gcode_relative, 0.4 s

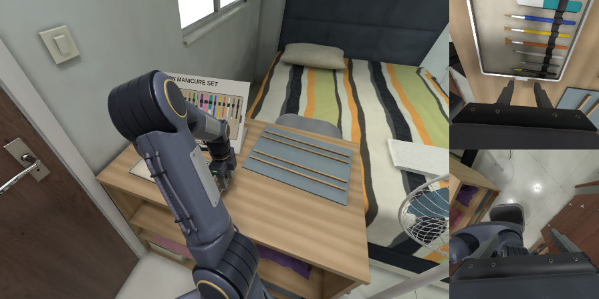R 240 -259 322, 0 0 -100, 0 -100 0, 110. L 191 506 44, 12 -12 -99, 72 70 0, 42. Base. Head 67 44. Camera 2 76 660, 28 66 -70, 92 -39 0

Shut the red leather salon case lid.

T1 G91 G1 X-0.1 Y-0.4 Z-0.1
T2 G91 G1 X0.0 Y-9.5 Z-9.5 A0.1 B0.0 C-0.8 S42.1
